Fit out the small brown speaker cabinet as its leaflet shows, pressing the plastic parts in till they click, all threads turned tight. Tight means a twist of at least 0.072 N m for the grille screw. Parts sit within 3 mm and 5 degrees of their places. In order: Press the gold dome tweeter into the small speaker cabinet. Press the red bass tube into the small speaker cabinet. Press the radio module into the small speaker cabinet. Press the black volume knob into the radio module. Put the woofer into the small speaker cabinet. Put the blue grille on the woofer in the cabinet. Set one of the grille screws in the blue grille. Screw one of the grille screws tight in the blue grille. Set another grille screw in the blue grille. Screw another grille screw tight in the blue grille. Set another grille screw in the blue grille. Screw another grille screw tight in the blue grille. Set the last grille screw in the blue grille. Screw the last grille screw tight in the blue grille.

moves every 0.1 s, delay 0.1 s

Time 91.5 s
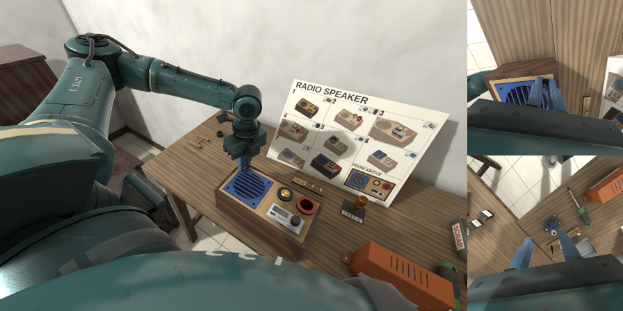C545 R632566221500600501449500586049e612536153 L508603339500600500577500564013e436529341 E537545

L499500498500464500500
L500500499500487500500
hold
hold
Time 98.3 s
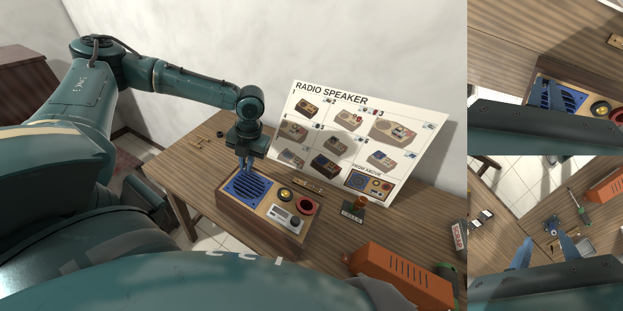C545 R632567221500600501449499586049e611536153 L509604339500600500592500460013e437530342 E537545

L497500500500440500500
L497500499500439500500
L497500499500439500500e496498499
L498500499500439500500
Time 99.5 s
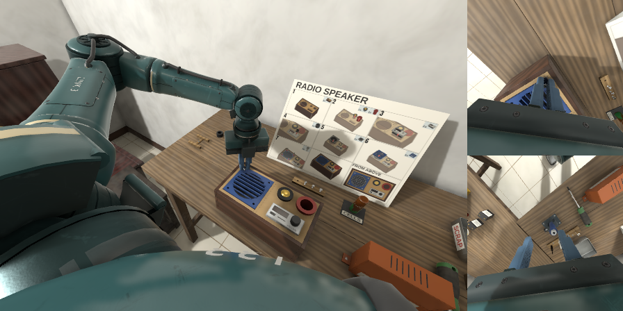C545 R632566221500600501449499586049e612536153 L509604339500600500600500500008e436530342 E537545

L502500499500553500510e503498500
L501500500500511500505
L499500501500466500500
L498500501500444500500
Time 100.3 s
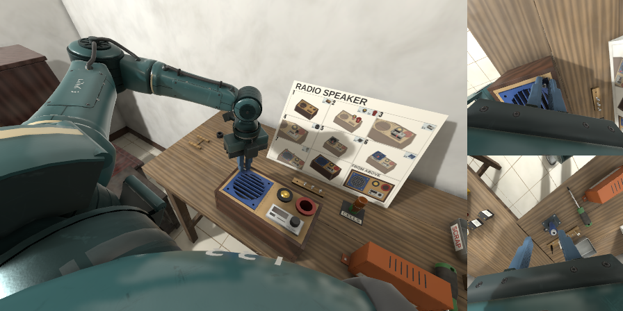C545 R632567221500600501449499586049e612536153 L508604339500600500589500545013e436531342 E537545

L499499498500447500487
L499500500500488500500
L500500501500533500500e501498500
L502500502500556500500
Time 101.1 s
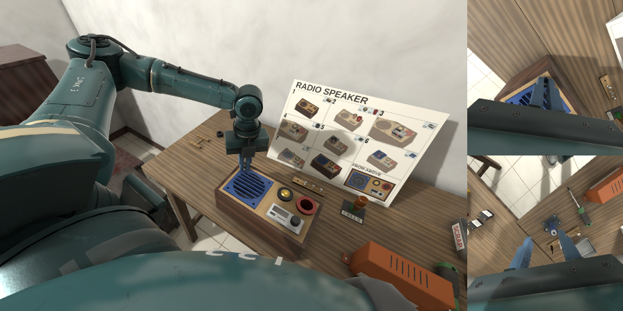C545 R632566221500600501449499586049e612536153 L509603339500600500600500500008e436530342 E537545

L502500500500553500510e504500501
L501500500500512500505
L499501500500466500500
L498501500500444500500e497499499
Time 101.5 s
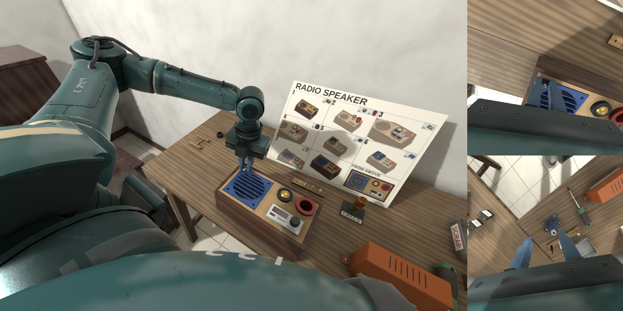C545 R632567221500600501449499586049e611536153 L509604339500600500592500460013e437530342 E537545

L497500500500439500500
L497499499500440500500
L497500499500439500500e496498499
L498500499500439500500
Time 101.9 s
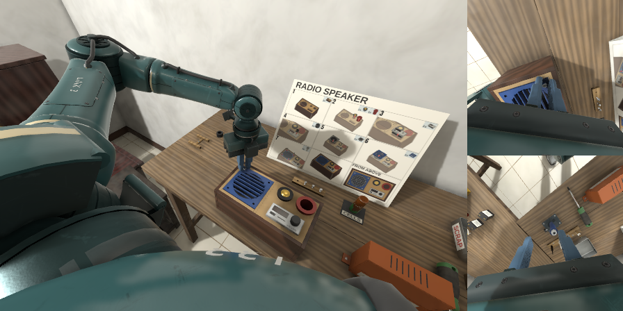C545 R632566221500600501449500586049e612536153 L508603339500600500589500545013e436530342 E537545

L498500499500443500500
L499500499500464500500
L499500499500486500500
hold
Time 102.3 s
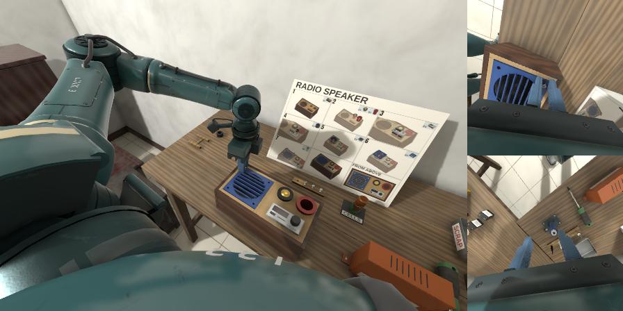C545 R632566221500600501449500586049e612536153 L507603339500600500543500590013e435530341 E537545

L500500500
L501500500500505500487
L501500501500525500500e501497500
L502500502500547500500
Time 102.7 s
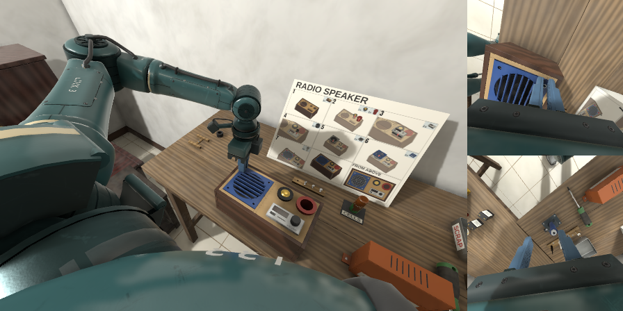C545 R632566221500600501449499586049e612536153 L507603339500600500548500587008e435530341 E537545

L502500502500559500500
L503500501500561500500e502500501
L503500501500561500500
L503500500500560500500
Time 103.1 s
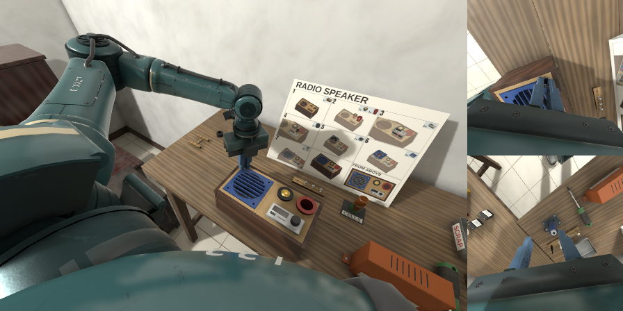C545 R632566221500600501449500586049e612536153 L508603339500600500598500521008e436530342 E537545

L503500499500560500500e504500501
L503500499500553500510
L501500500500512500505
L499500501500467500500e498497499
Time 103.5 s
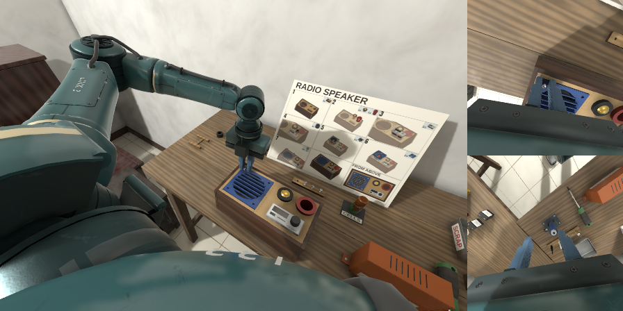C545 R632567221500600501449499586049e612536153 L510604339500600500585500448017e437530342 E537545

L497500501500443500500
L497500500500439500500
L497500500500439500500
L497500499500439500500e498497499
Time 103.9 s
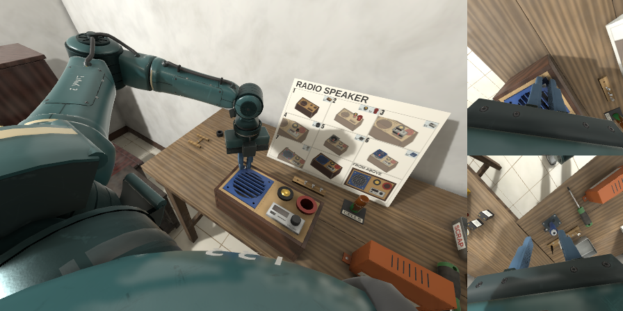C545 R632566221500600501449499586049e612536153 L508603339500600500597500524013e436529342 E537545

L498500498500439500500
L499500498500447500487
L499501500500489500500
L500500501500534500500
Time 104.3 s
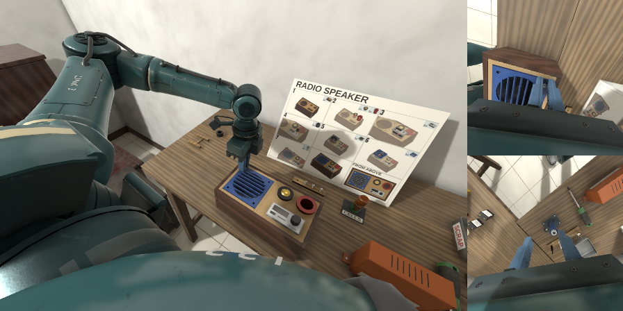C545 R632566221500600501449499586049e612536153 L508603339500600500553500585009e436529341 E537545

L502500502500556500500e502499501
L502500502500560500500
L503500501500561500500
L503500501500561500500e504499501
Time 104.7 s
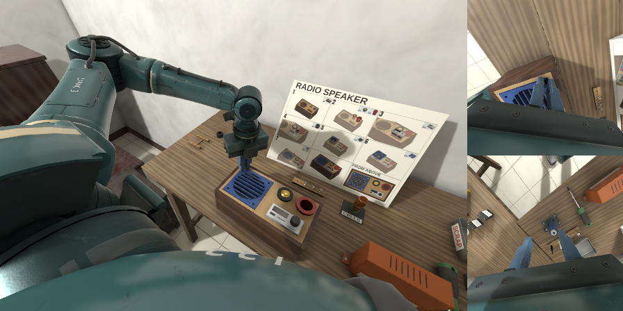C545 R632567221500600501449499586049e612536153 L508604339500600500598500522008e436530342 E537545

L503500500500561500500
L503500500501553500510
L501500500501511500505e500499500
L499500500500467500500
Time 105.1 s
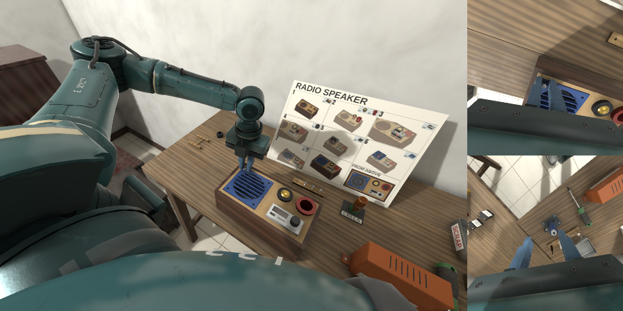C545 R632567221500600501449499586049e611536153 L509604339500600500585500448018e437530342 E537545

L498499500499444499500e498500499
L497500500500439500500
L497500500500439500500e498498499
L497500500500439500500
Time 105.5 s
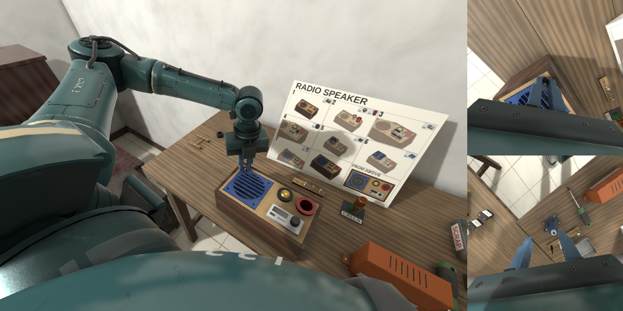C545 R632567221500600501449499586049e612536153 L509604339500600500597500524013e436530342 E537545

L498500499500439500500
L498500498500447500487e497499499
L499500499500488500500
L501500501500534500500
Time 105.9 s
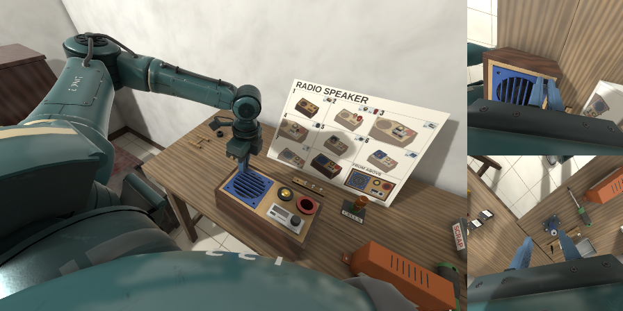C545 R632566221500600501449500586049e612536153 L508603339500600500553500585008e435529341 E537545

L502500502500557500500e502499501
L503500501500561500500
L503500501500560500500
L503500500500560500500e504500501
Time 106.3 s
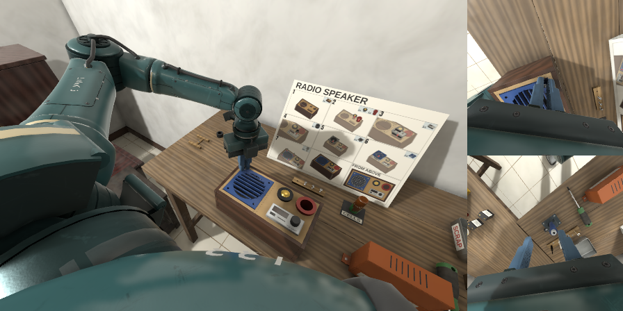C545 R632567221500600501449499586049e612536153 L508604339500600500598500522008e436530342 E537545

L503500499500561500500
L503500499500553500510
L501500500500511500505
L499500500500466500500e498497499
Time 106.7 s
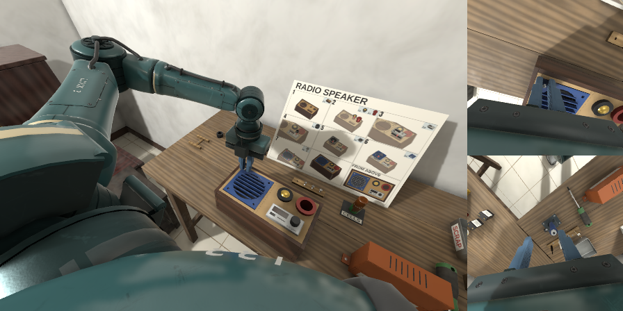C545 R632567221500600501449499586049e611536153 L510604339500600500585500448015e437530342 E537545

L497500500500444500500
L497499500500439500500
L497500500500439500500e496498499
L497501500500439500500
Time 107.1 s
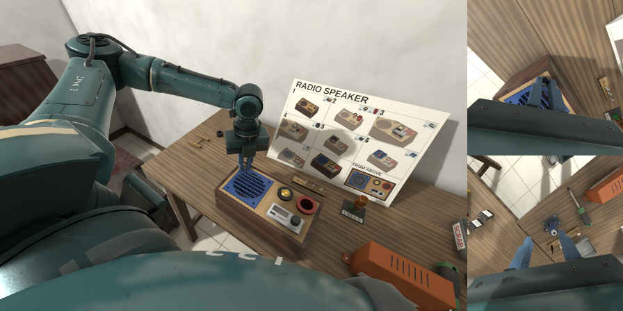C545 R632566221500600501449500586049e612536153 L509603339500600500597500525013e436529342 E537545

L498500499500439500500
L498500498500444500500
L499500499499464500500
hold
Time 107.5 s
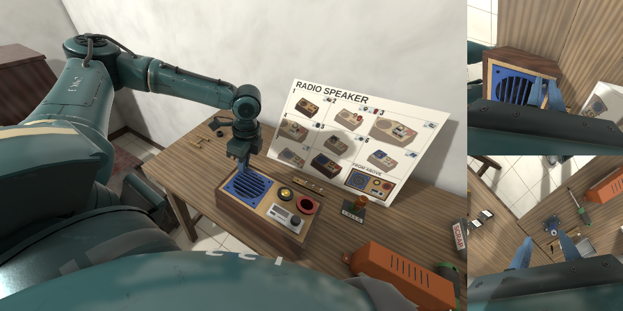C545 R632566221500600501449499586049e612536153 L508603339500600501547499588013e435529341 E537545

L500500500500498500500
hold
hold
L501500500500525500487e502496500
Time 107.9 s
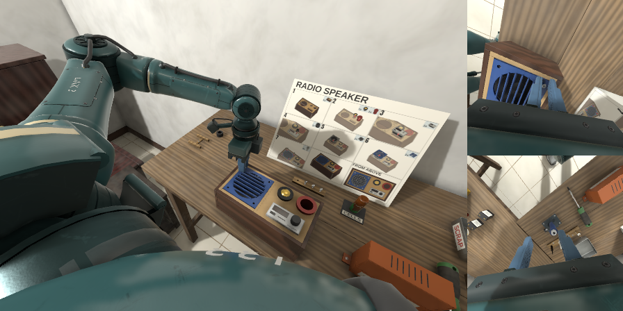C545 R632566221500600501449499586049e612536153 L508603339500600500543500590013e435530341 E537545

L501500501500550500500
L502500502500560500500
L503500501500560500500e502498501
L503500501501560500500
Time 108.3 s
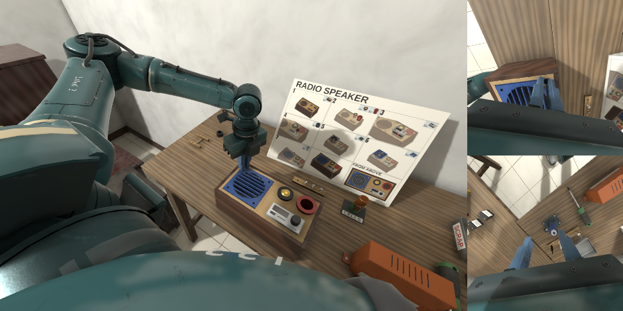C545 R632566221500600501449500586049e612536153 L508603339500600500590500543008e435529341 E537545

L503500500501561500500
L503500499500561500500
L503500499500553500510e504500501
L501500500500512500505
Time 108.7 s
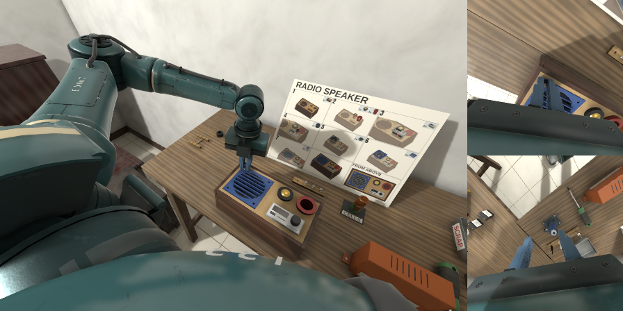C545 R632566221500600501449500586049e612536153 L509603339500600500591500458009e437530342 E537545

L499500501500467500500
L497500501500443500500e496498499
L497500500500439500500
L498500499500439500500
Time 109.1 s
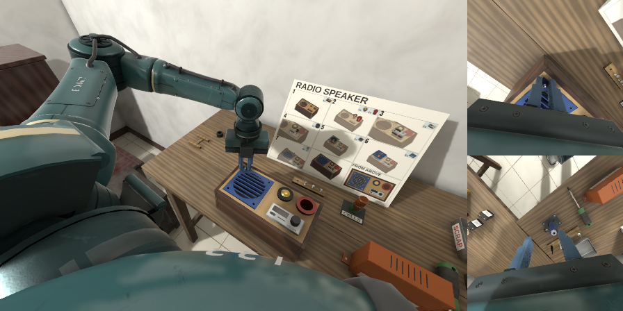C545 R632566221500600501449500586049e612536153 L509603339500600500600500502013e437530342 E537545

L497500499500439500500e496498499
L497500499500439500500
L498500498500447500487
L500500499500488500500
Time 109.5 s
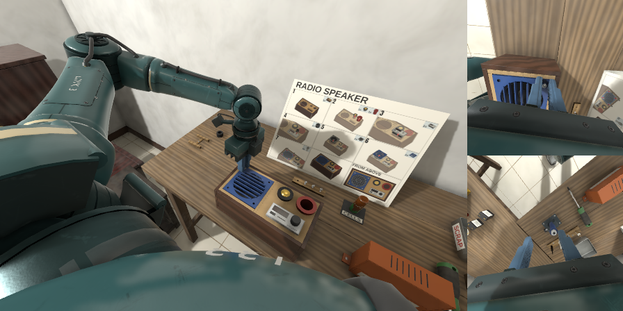C545 R632566221500600501449499586049e612536153 L508603339500600500562500579013e436529341 E537545

L501500501500534500500e499498500
L502500502500556500500
L503500501500561500500
L503500501500561500500e503500501
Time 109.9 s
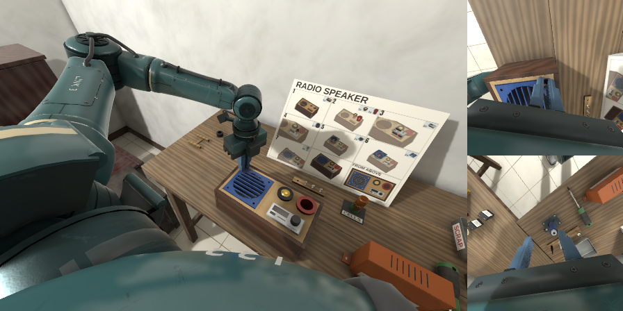C545 R632566221500600501449499586049e612536153 L508603339500600500590500543008e436529342 E537545

L503500500500561500500
L503500500500560500500
L503500499500553500510e504500501
L501500500500512500505
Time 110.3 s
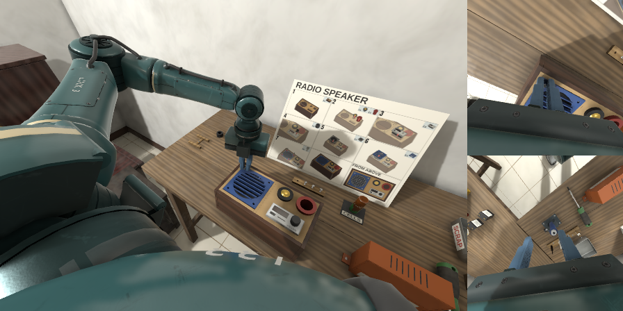C545 R632566221500600501449499586049e612536153 L509604339500600500591500458008e437530342 E537545

L499500500500466500500
L497500501500444500500e497499499
L497500500500440500500
L498500500500439500500
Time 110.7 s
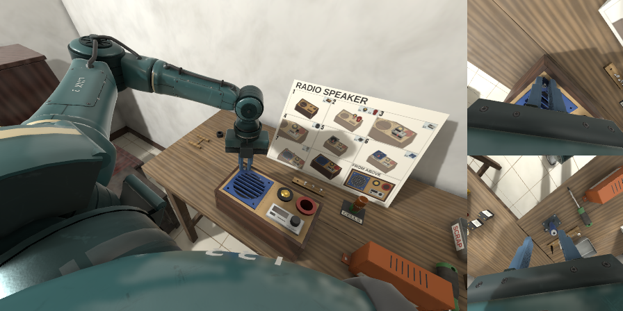C545 R632567221500600501449500586049e612536153 L509604339500600500600500502013e437530342 E537545

L497500499500439500500e497499499
L497500499500439500500
L498500498500447500487
L500500499500489500500e500499500
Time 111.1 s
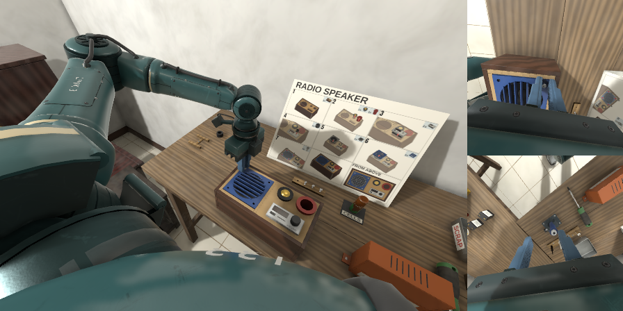C545 R632566221500600501449500586049e612536153 L508603339500600500562500578013e436529341 E537545

L501500501500533500500
L502500501500556500500
L503500501500561500500e504500501
L503500500500561500500
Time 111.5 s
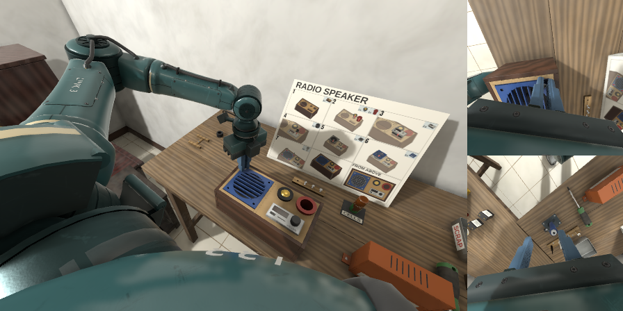C545 R632566221500600501449500586049e612536153 L508603339500600500590500543008e436530341 E537545

L503500500500561500500e504499501
L503500499500560500500
L503500499500553500510
L501500499500512500505e501498500
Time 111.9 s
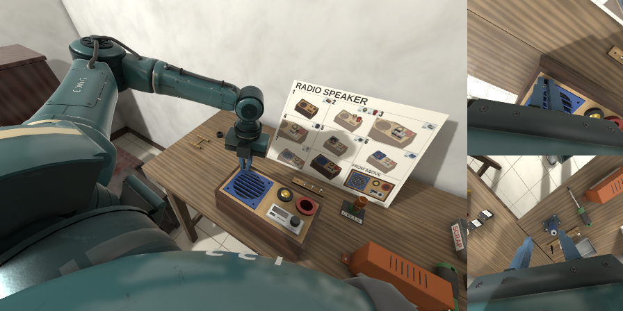C545 R632567221500600501449499586049e611536153 L509604339500600500591500458008e437530342 E537545

L499500500500467500500
L498500501500444500500
L497500501500439500500e496498499
L497500500500439500500
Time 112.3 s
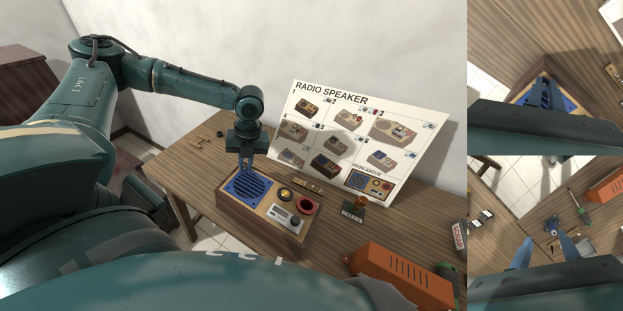C545 R632566221500600501449500586049e612536153 L509604339500600500600500502013e437530342 E537545

L497500499500439500500
L497500499500439500500
L498500499500444500500e497498499
L499500499500465500500
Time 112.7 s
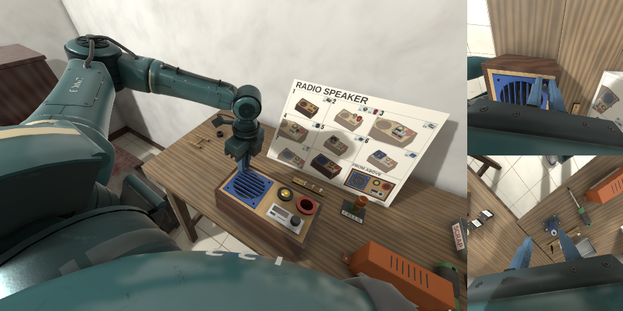C545 R632566221500600501449500586049e612536153 L508603339500600500561500579013e435530341 E537545

L500500499500486500500
hold
hold
L501500501500525500487
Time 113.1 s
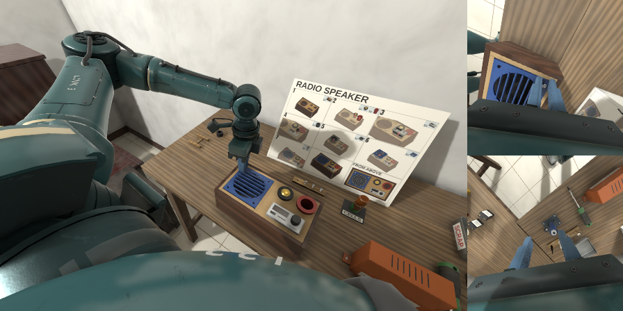C545 R632565221500600501449499586049e612536153 L508603339500600500542500591013e435528341 E537545

L501500501500550500500
L502500501500561500500e502499501
L503500501500561500500
L503500501500561500500
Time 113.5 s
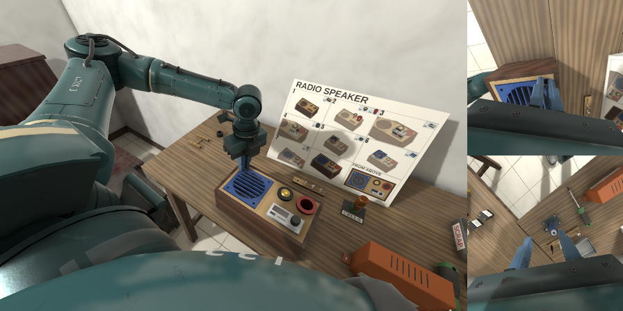C545 R632566221500600501449500586049e612536153 L508604339500600500590500543008e436530341 E537545

L503500500500561500500e504500501
L503500500500560500500
L503500499500552500510
L501500500500512500505e501499500
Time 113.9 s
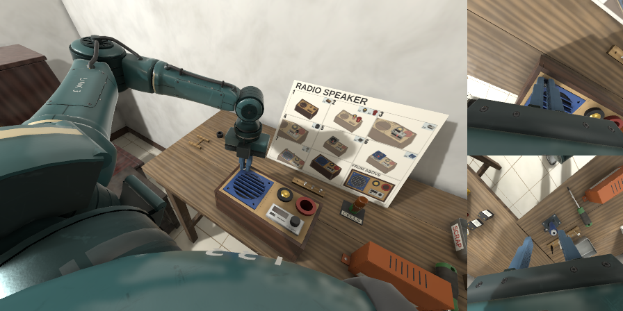C545 R632567221500600501449499586049e612536153 L509604339500600500591500458008e437530342 E537545

L499500500500467500500
L498500500500444500500
L497500500500439500500e496498499
L497500500500439500500
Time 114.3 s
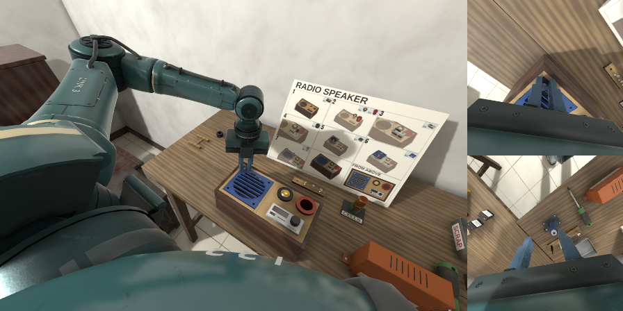C545 R632566221500600501449500586049e612536153 L509604339500600500600500502013e437530342 E537545

L497500500500440500500
L497500499500439500500e496499499
L498500498500447500487
L500500499500489500500
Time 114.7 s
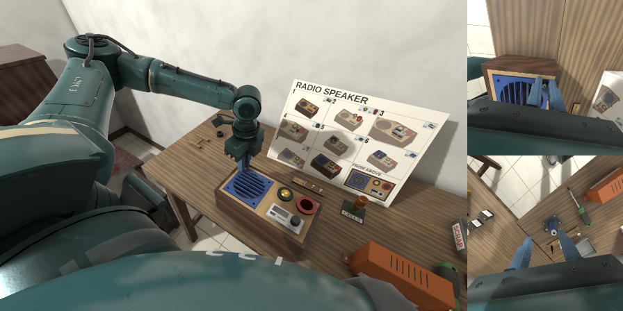C545 R632566221500600501449500586049e612536153 L508603339500600500562500579013e436529341 E537545

L501500501500534500500
L502500501500556500500e502499501
L503500501500560500500
L503500501500561500500
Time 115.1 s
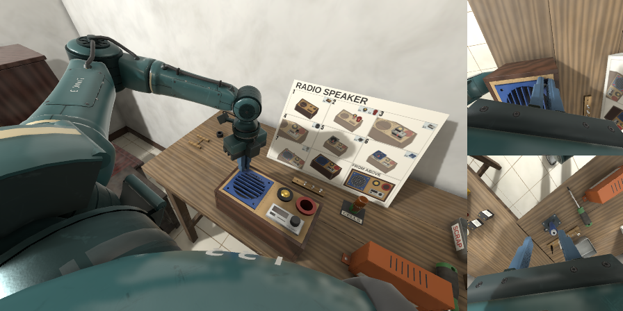C545 R632567221500600501449499586049e612537153 L508604339500600500590500543008e436531341 E537545

L503500500500561500500e503499500
L503500499500561500500
L503500499500552500510
L501500499500511500505
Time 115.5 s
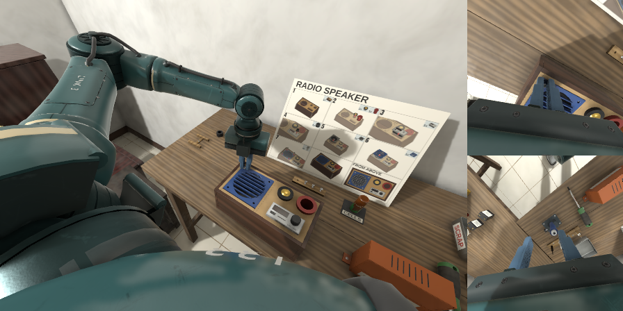C545 R632566220500600501449500586049e612536153 L509603339500600500591500458008e437529342 E537545

L499500500500467500500e499498500
L497500501500444500500
L497500501500439500500
L497501500500439500500e498498499
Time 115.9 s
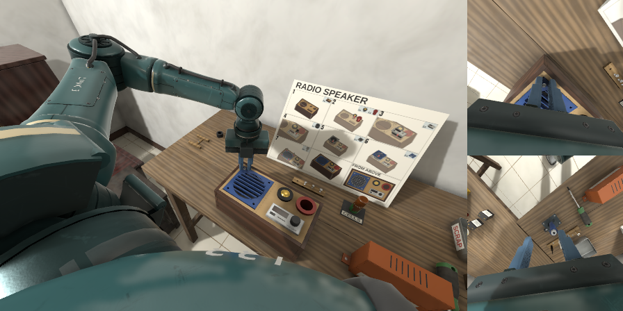C545 R632566221500600501449499586049e612536153 L509604339500600500600500502013e437530342 E537545

L498500499500439500500
L498500498500439500500
L498500499500447500487
L499500500500488500500e500500500
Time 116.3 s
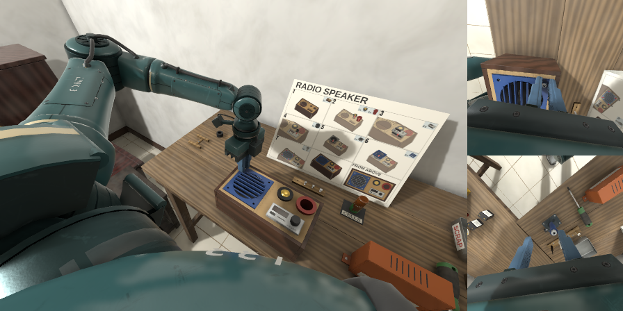C545 R632566221500600501449499586049e612536153 L508603339500600500562500579013e436529342 E537545

L501501501500534500500
L502500501500557500500e502498500
L502500501500561500500
L503500501500560500500
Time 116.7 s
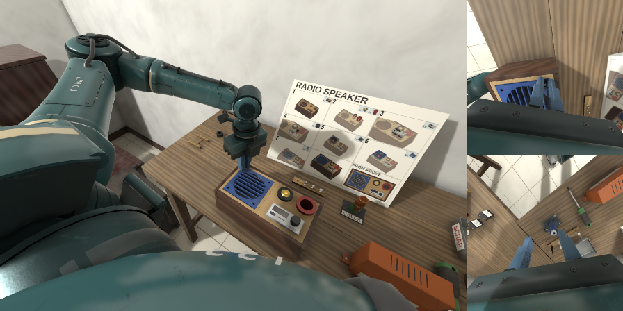C545 R632566220500600501449500586049e612536153 L508603339500600500590500543008e436529341 E537545

L503500500500560500500e502498501
L503500499500561500500
L503500499500554500510
L501500500500512500505
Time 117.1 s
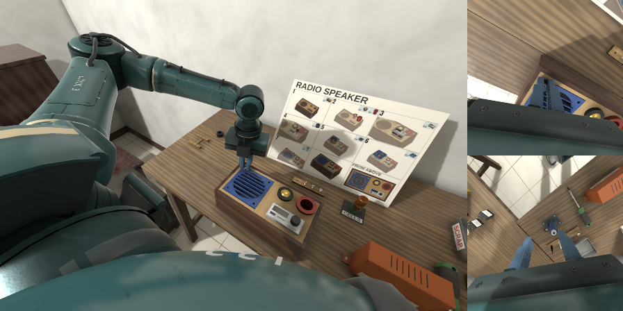C545 R632566221500600501449500586049e612536153 L509603339500600500591500458008e437529342 E537545

L499500501500466500500e500499500
L497500501500444500500
L497501500500439500500e497498499
L497501499500439500500
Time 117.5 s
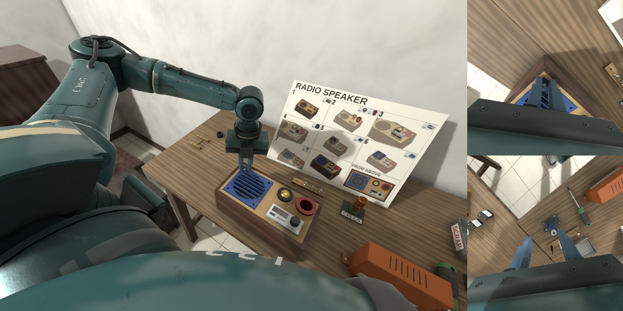C545 R632567221500600501449499586049e612536153 L509604339500600500600500502013e437530342 E537545

L498500499500439500500
L498500498500439500500e496499499
L498501498500443500500
L499500499500463500500
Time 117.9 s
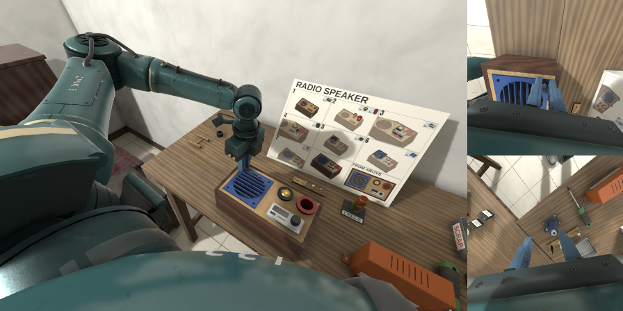C545 R632566221500600501449500586049e612536153 L508603339500600500561500579013e436529341 E537545

hold
L500500500
hold
L500500500500504500487
